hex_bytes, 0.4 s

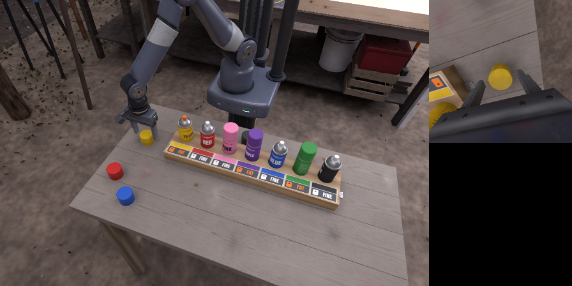R -258 772 725, 0 100 0, -93 0 36, 74. Base. Camera 820, 1 75 66, 100 -2 0

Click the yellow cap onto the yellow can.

80580587F800800800544800800800
